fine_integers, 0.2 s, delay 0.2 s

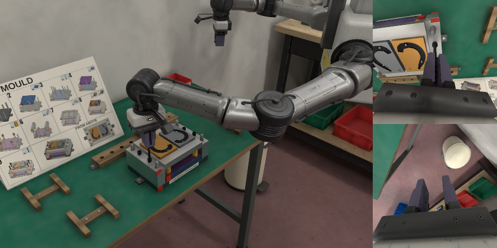R 523 -213 187, 0 1 -100, 27 -96 -1, 28. L 603 534 161, -1 1 -100, 76 65 0, 6. Base. Camera 312 1278 754, 19 -80 -56, -97 -24 1
52261,-21259,18668,-31052,-4352,-30,2781,60264,53428,16139,-12999,-28465,-15,565,0,0,0

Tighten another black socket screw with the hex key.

52258,-21250,18668,-31050,-4352,-25,2781,60268,53433,15750,-13006,-28462,-15,0,-5,-4,3
